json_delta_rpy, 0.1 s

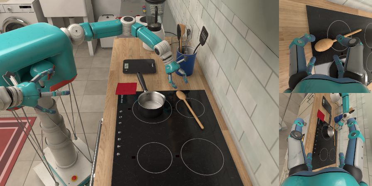R 442 -78 321, -18 85 -49, 91 33 25, 126, tips 0 -73 123, 72 0 123, 0 72 123, -72 0 123. L 579 554 75, 62 5 -79, 79 -2 62, 82, tips 0 44 123, 43 0 123, 0 -52 122, -43 0 123. Camera 1067 -279 801, -53 55 -65, 73 69 -1

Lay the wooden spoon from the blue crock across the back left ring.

{"left": {"position": {"x": -4.4, "y": -6.8, "z": 20.6}, "grip": 0.59}}
